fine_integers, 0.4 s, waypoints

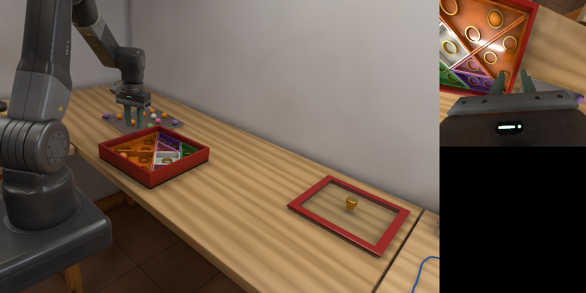R 442 203 94, 0 0 -100, -41 91 0, 35. Base. Camera -121 -704 538, 67 59 -44, 69 -72 9
44215,20318,9383,6566,-30688,11,3462,0,0,0

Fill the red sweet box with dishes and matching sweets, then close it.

52870,27164,9049,6574,-30729,-24,3462,-5,-10,-1
